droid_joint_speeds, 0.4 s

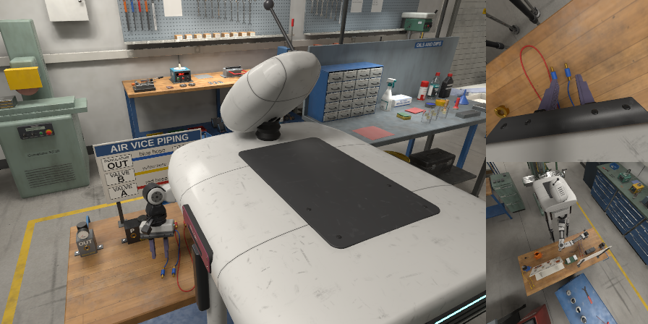R joints 30 73 -85 127 93 -98 -65, 513 225 88, -23 7 -97, 31 95 0, 33. Torso joints 684. Base. Camera -370 303 880, 81 -37 -46, -41 -91 0

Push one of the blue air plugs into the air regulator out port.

[0.01, -0.03, -0.06, -0.02, -0.05, 0.02, -0.08, 0.70, 0.001, 0.000, 0.000, 0.000]
